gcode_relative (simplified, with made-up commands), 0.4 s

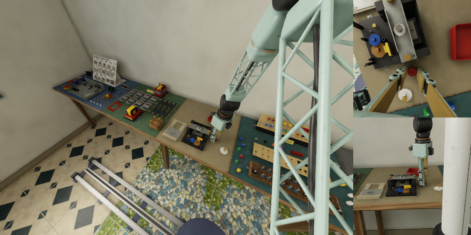R 635 236 38, 0 0 -100, 91 -41 0, 37. Camera 51 249 782, 61 33 -72, 48 -88 0

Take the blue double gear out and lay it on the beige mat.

G91 G1 X-5.6 Y8.2 Z40.3 A0.0 B0.0 C0.2 S36.9
